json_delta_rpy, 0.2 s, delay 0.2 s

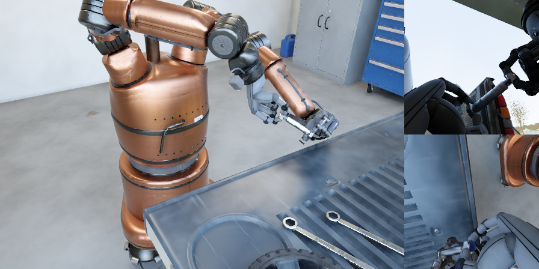R 662 -45 980, 77 48 -42, -52 10 -85, 6, tips 15 25 91, 15 50 92, 6 37 53, -8 35 47. L 718 -25 953, 30 -95 -10, -52 -8 -85, 7, tips 15 -25 90, 15 -52 91, 5 -38 52, -8 -36 47. Camera 1070 -562 1326, -69 50 -52, 59 81 -1

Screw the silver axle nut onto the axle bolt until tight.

{"right": {"position": {"x": -0.4, "y": 0.3, "z": -0.2}, "rotation": {"roll": 5.4, "pitch": 3.6, "yaw": -3.0}, "grip": 0.00}, "left": {"grip": 0.00}}
